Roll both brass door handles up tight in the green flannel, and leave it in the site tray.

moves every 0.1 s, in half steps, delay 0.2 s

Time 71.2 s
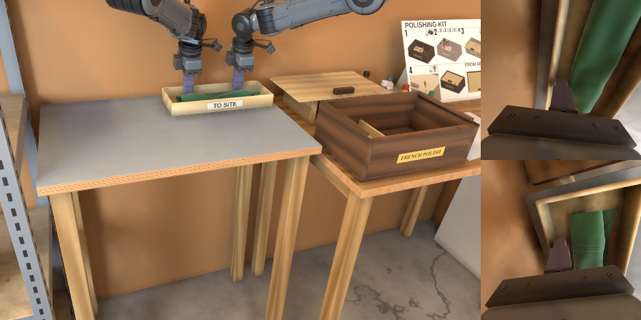C531 R507620561492598519537521409000e581531503 L470620545492598519537521410000e456531453

R509506482 L507508482
R509502480 L507502480
R509500478 L509500476
R507500478 L509502478e491502483
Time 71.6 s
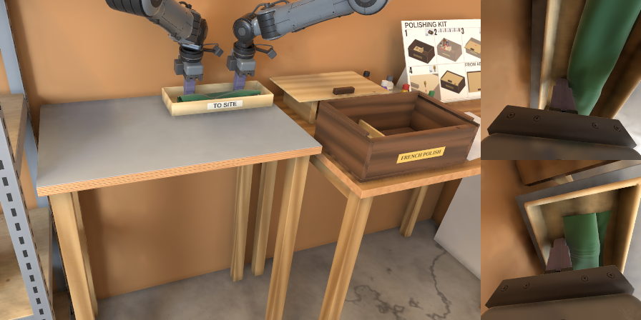C531 R509621558492598519537521409000e583531502 L471621542492598520537521410000e457531451

R505500486 L507500488
hold
hold
hold
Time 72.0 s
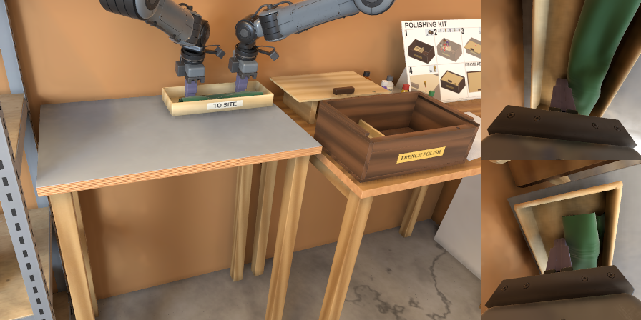C531 R510621555492598519537521410000e585531501 L472621539492598520537521410000e455531448

R502500492 L502502492
R505500486 L505502486
R507502482 L507502482
R507500486 L507500484
R505500490 L505500490
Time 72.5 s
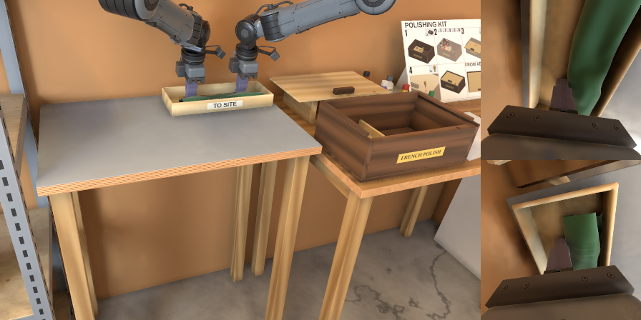C531 R510621553492598519537521409000e586530500 L473622538492598520537521410000e455532446

hold
hold
hold
R498484504 L498484504
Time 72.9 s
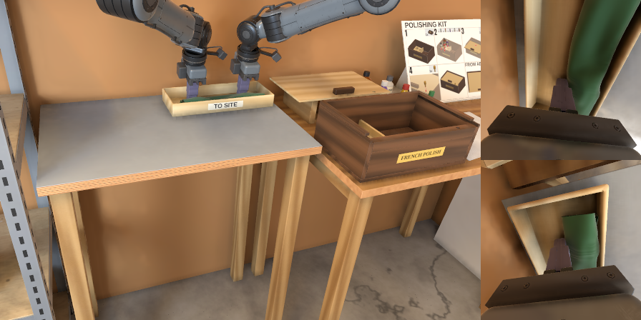C531 R511621552492598519537521410000e587530499 L474622536492598519537521410000e455532445

R498466508 L496466508
R498450506 L498450504
R502440496500500500510 L502440496500500500510
R509438480 L509438480
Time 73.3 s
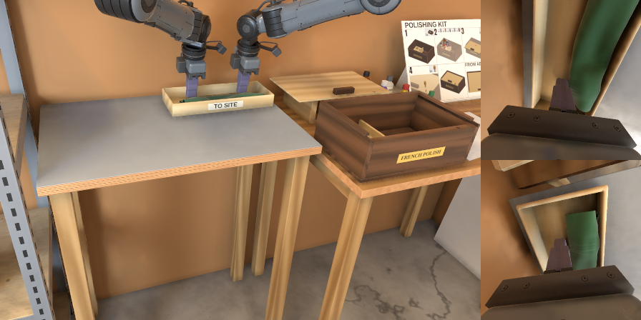C531 R511614553492598519537521410000e589530499 L473615537492598519537521410000e454532443

R516442463500500500522 L516444463500500500522
R521448447 L523448447
R525452437500500500526 L525452437500500500536
R527454435 L527454435
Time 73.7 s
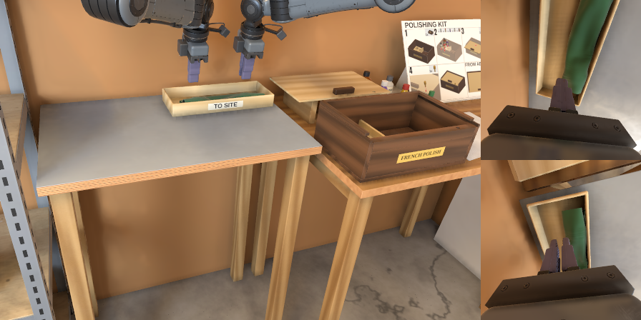C531 R514601545492598519537521410022e597527495 L476602529492598520537521410009e450532435

R525458441 L525458439
R514474465 L514474463
R505492488
L500500502
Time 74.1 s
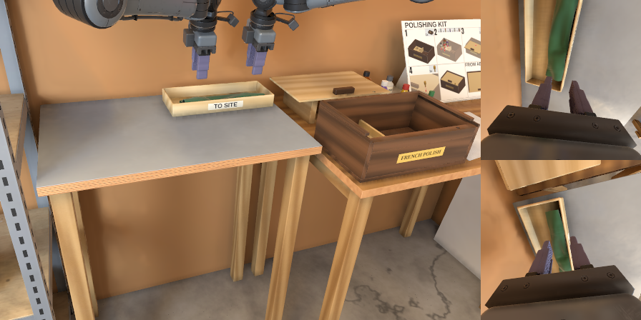C531 R519592533492598519537521409036e609521498 L481593517492598520537521410036e443531427

L502500502498500500500
L500500500
hold
hold
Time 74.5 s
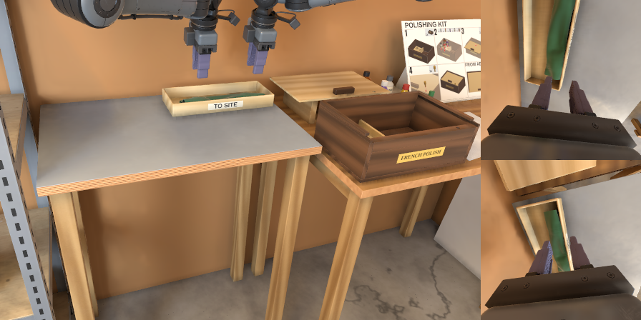C531 R519592533492598519537521409036e609521498 L481593517492598519537521409036e443531428

hold
hold
hold
hold
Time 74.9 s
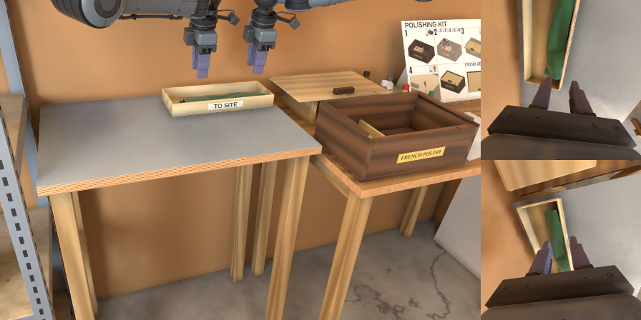C531 R519592533492598519537521409036e609521497 L481593517492598519537521409036e443531428

hold
hold
hold
hold
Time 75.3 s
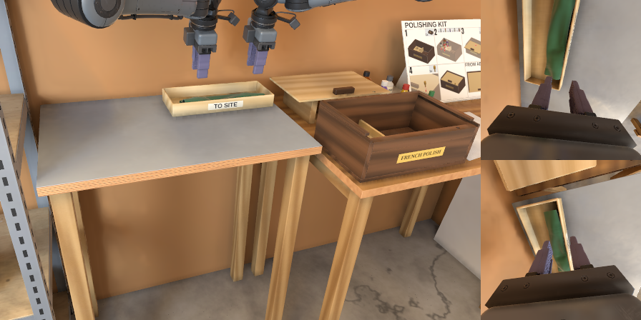C531 R519592533492598519537521409036e609521497 L481593517492598519537521409036e443531428

done
